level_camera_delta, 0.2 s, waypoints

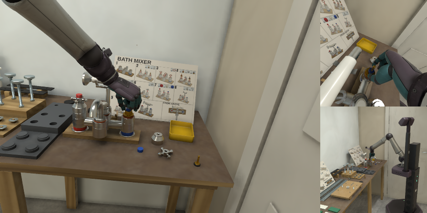R -79 277 659, 3 95 32, 100 -3 -1, 16, tips 15 25 125, 15 68 125, 6 43 74, -10 40 66, -21 39 60. Base. Camera 407, 4 36 93, 99 -12 0

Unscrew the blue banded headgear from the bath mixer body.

R496501500499560499499t500500500i500500500m500500499r500500500l500500500 B500500500
